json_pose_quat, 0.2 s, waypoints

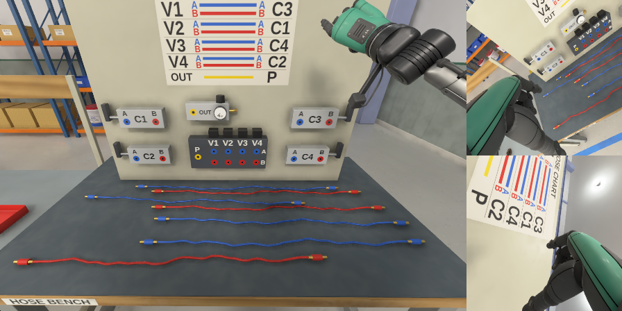R 705 -272 542, 93 -36 8, 29 84 45, 72, tips 15 -12 123, 15 106 124, 6 44 74, -10 40 66, -21 39 60. L 319 332 548, 0 0 -100, -100 0 0, 72, tips 15 12 123, 16 -106 124, 6 -44 74, -10 -40 66, -22 -39 60. Base. Head 0 22. Camera 138 0 501, 89 0 -46, 0 -100 0
{"right": {"position": [0.705, -0.272, 0.542], "rotation": [0.734, 0.277, 0.619, 0.035], "gripper": 0.072, "thumb": [0.015, -0.012, 0.123], "index": [0.015, 0.106, 0.124], "middle": [0.006, 0.044, 0.074], "ring": [-0.010, 0.040, 0.066], "little": [-0.021, 0.039, 0.060]}, "left": {"position": [0.319, 0.332, 0.548], "rotation": [0.001, 0.707, -0.707, 0.000], "gripper": 0.072, "thumb": [0.015, 0.012, 0.123], "index": [0.016, -0.106, 0.124], "middle": [0.006, -0.044, 0.074], "ring": [-0.010, -0.040, 0.066], "little": [-0.022, -0.039, 0.060]}, "base": [0.000, 0.000, 0.000], "head": [0.002, 0.383]}

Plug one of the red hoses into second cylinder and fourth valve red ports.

{"right": {"position": [0.704, -0.337, 0.478], "rotation": [0.626, 0.400, 0.669, -0.021], "gripper": 0.071, "middle": [0.006, 0.044, 0.075], "ring": [-0.010, 0.040, 0.067], "little": [-0.021, 0.038, 0.060]}, "left": {"gripper": 0.071, "middle": [0.006, -0.043, 0.075], "little": [-0.021, -0.039, 0.060]}}
